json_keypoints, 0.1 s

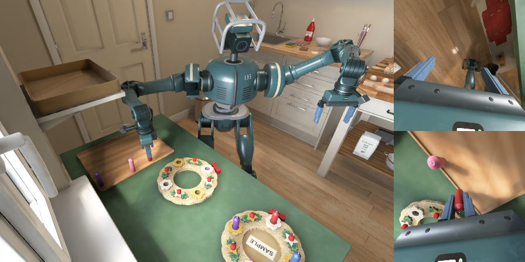R 413 -405 71, 0 0 -100, -96 -29 0, 19. L 408 349 237, 0 0 -100, 0 -100 0, 110. Base. Camera 1138 -190 705, -82 0 -58, 0 100 -1
{"right": {"points": [412.9, -404.5, 191.4, 431.2, -399.0, 71.4, 393.9, -410.2, 71.5]}, "left": {"points": [407.7, 348.9, 356.6, 407.8, 283.9, 236.6, 407.7, 413.9, 236.6]}, "base": [0.0, 0.0, 0.000]}

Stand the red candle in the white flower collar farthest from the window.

{"right": {"points": [422.6, -358.5, 200.4, 436.9, -354.2, 80.3, 407.1, -363.2, 80.5]}, "left": {"points": [407.8, 349.0, 356.5, 407.9, 284.0, 236.5, 407.8, 414.0, 236.5]}, "base": [-0.2, 0.1, 0.000]}
